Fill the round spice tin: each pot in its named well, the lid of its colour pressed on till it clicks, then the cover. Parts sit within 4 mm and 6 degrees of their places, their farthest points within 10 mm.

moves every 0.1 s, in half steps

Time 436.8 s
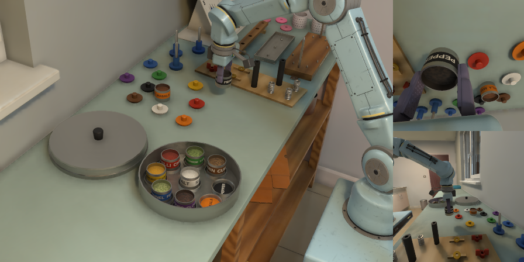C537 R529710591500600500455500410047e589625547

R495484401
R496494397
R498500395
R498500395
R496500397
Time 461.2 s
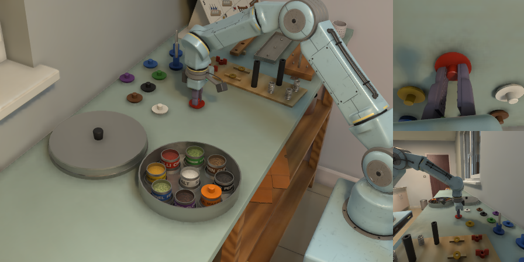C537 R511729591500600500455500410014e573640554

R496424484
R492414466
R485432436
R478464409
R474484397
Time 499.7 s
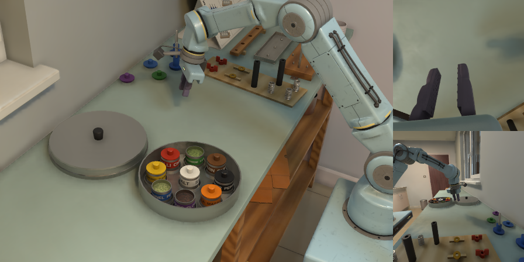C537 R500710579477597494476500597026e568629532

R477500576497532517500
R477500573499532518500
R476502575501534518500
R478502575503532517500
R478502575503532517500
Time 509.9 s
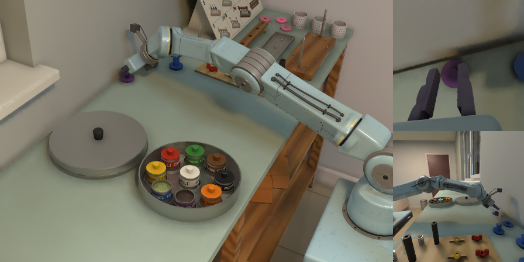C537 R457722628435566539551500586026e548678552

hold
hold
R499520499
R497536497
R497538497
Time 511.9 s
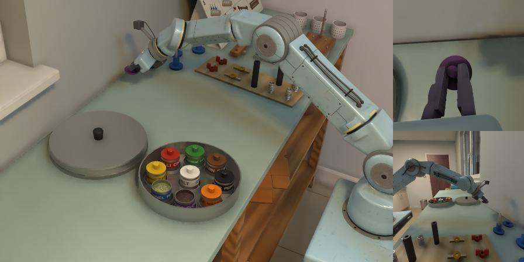C537 R463710606427565521528500596014e560649547

R534498390499472499500
R534498390499472499500
R534498390499472499500
R534500393499472499500
R534500390497472500500
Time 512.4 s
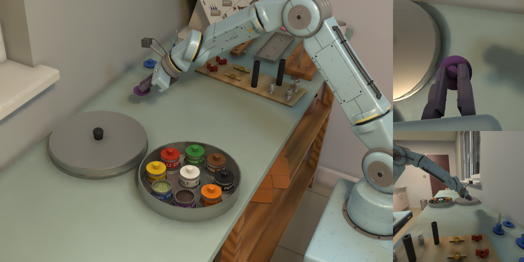C537 R472710576425566502502499600014e575634547

R534500395499472501500
R534500393500472500500
R534500393499472499500
R533498391499472499500
R534500393499472499500e525488506
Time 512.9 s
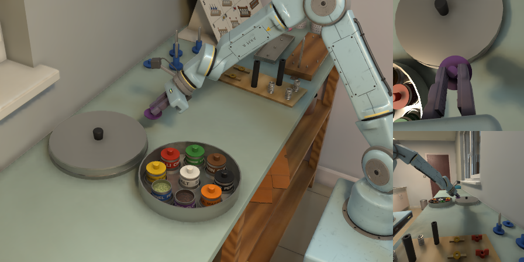C537 R481709546427566482476499597014e584627547

R536500391497472500500e523492506
R536500394497472500500e516492499
R533498391500472500500e509492494
R533498391500472500500
R533498391499472499500
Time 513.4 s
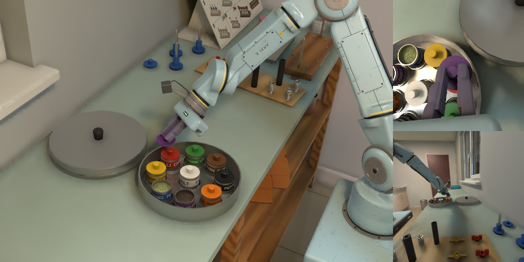C537 R491708516434566464451499587014e589625547

R533498394499472499500
R534498393500472500500
R534502393500474500500
R533508397499474499500
R529518412499476499500
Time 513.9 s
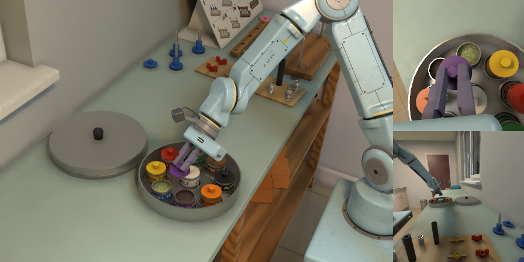C537 R501709488446566448431500572014e585624543

R517530449
R507532479
R501518496
hold
hold
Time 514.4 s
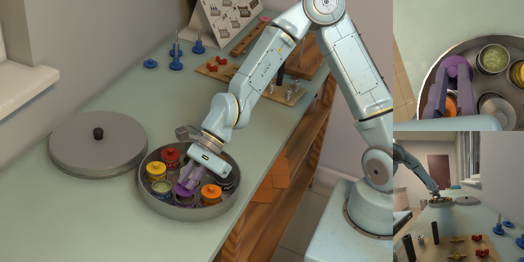C537 R503714481449566445427500568014e581631549

R500500500
R500506500
R501518499
R500526500
R500522500
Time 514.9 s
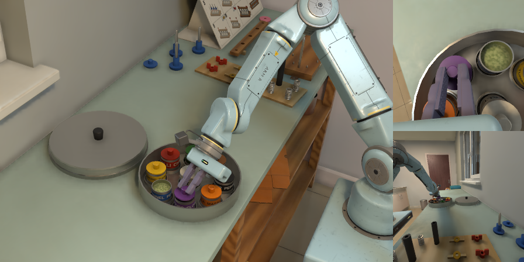C537 R503718481449566445427500569014e579635552

R501518499
R500518500
R500518500
R499524499
R499524499
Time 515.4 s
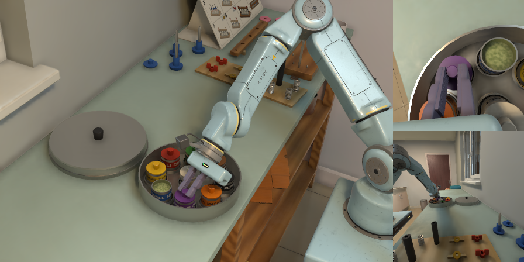C537 R503720481448564444427500569014e577641558

R499524499
hold
hold
R499512499
R500502500503500497511
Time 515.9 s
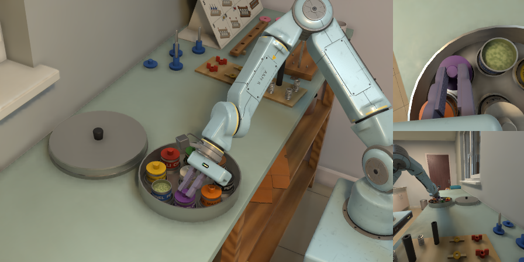C537 R503720480448565444427501569014e577641558

R500500500
hold
hold
R500496500
R499476501
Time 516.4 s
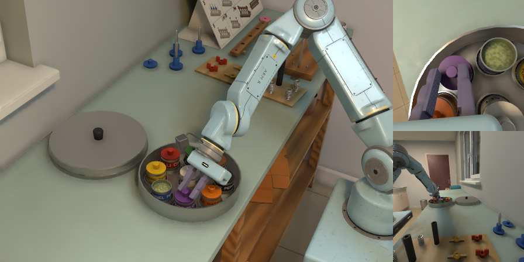C537 R503719481448565445427501569025e578639556

R496454510501502501500
R491446540501514501500
R487450575500526500500
R485470599499530501500
R483492610499530501500
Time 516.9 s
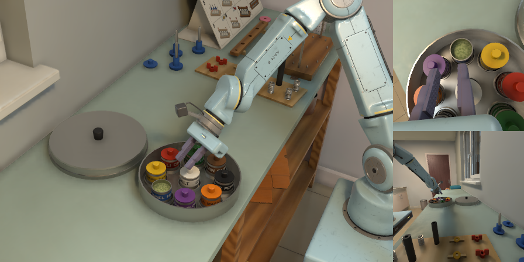C537 R500708498439565455441500581025e589625548

R480504619499532501500
R481504614500532500500
R481502614500532500500
R481502614500532503500
R481504617500534503500
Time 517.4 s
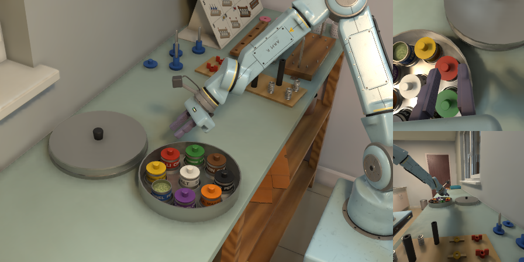C537 R495709530427564475468500595025e597629557

R481504617500532500500
R483502613500532500500
R481502617501532501500
R483504619501532501500
R481502614500532503500
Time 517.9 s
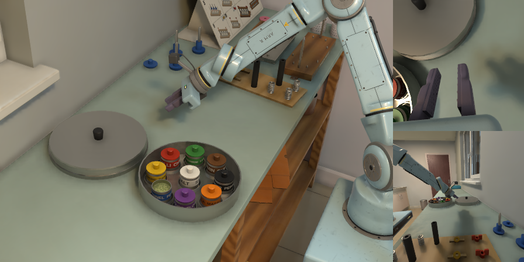C537 R490709561423563498497500600025e598632561

R480502616500534503500
R481502617501534501500
R481502614501532501500
R481504617500532500500
R483504607500530500500
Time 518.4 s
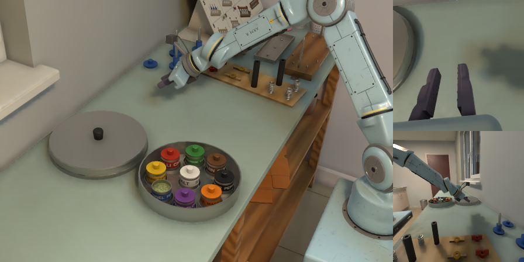C537 R485711592425563521527501596025e590634560

R481496598501528501500
R485498596501528501500e435516469
R484498589501526501500e438526474
R487500589501526501500e431534473
R483500588501526501500
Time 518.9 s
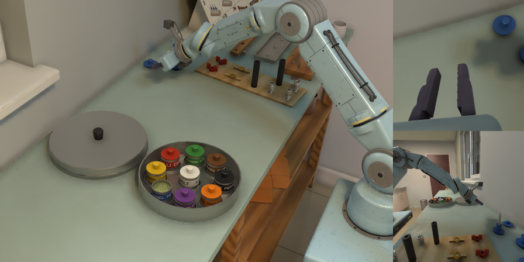C537 R481711617432562539550501587025e571639550

R483500590501526501500
R484502595503526500500
R483502596503528500500
R483504593501528501500
R483518579501526501500
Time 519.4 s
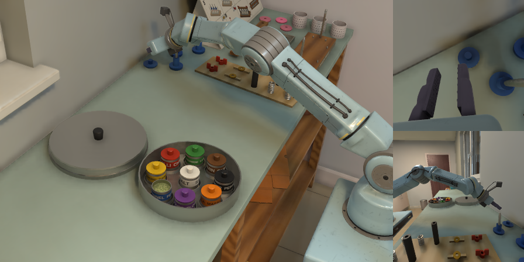C537 R477711643443561555570501571025e552661548

R487532569501524501500
R488544551503518500500
R494548531503510500500
R497540511
R500520503
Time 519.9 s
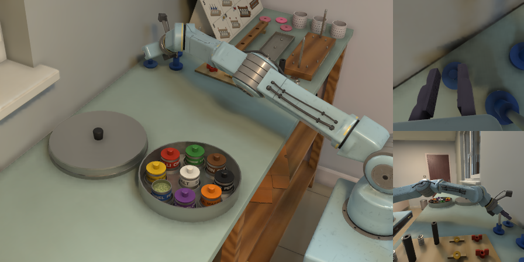C537 R475722652449560562577500563025e549683555

hold
hold
R499518499
R497536497
R496536496
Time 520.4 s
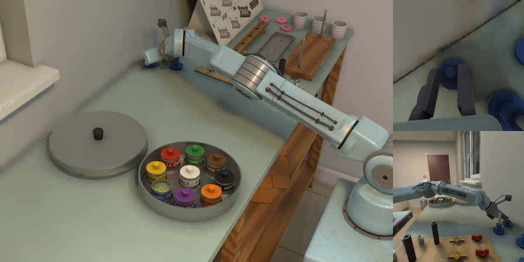C537 R474727652449560562577500563025e548685555

R496520496500500500474
R496510496
hold
hold
hold
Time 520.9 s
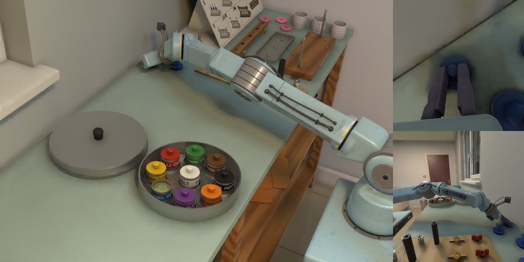C537 R474729651449560562577500563014e548686555

R500478500
R500452497500498500500
R501422484500484500500
R503414469499472499500
R507436445497468500500
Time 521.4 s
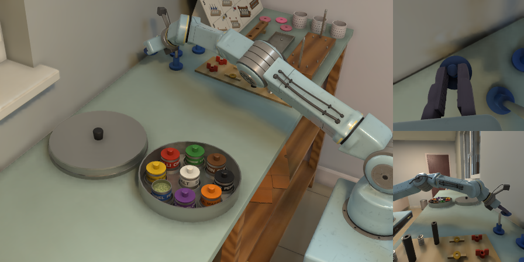C537 R474712647442560554568500573014e551673554

R506472426499470501500
R507488411500468500500
R509496401499466499500
R509498393499462499500
R509500390500462500500
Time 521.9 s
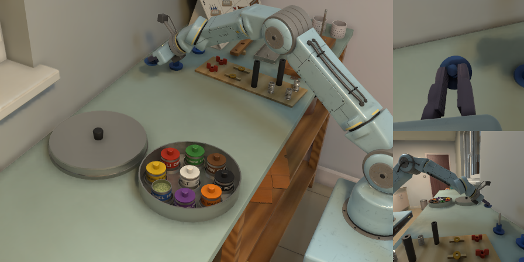C537 R476710620427560533541500591014e564647550

R510500388500462500500
R509500390499462499500
R510500388499462499500
R510500388499462499500
R510500391497462500500
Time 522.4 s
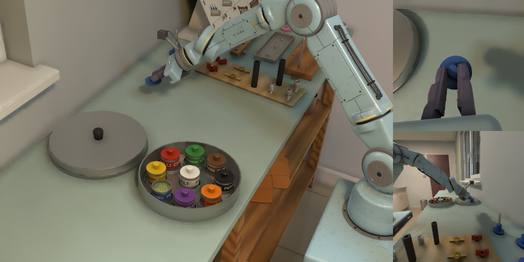C537 R479709589420560506507499600014e576634549

R510502391497462500500
R510502391500462500500
R510500388500462500500
R510500391499462499500
R510500388499460499500
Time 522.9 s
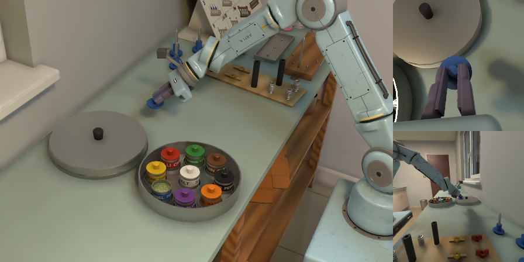C537 R482708559423560477471500596014e580628545

R510500391499462499500
R510502391499462499500
R509502390500462500500
R509500390500462500500
R510498388499462499500
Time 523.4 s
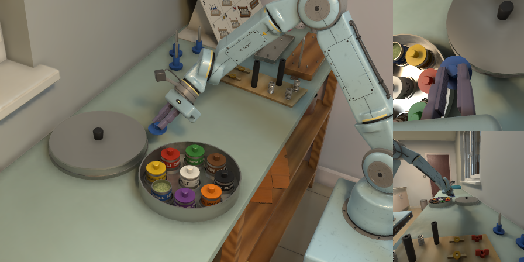C537 R485708528436560452439499580014e579625539

R510498388499464499500
R510498385500462500500
R510498388500462500500
R509502390499462499500
R510508391499464499500
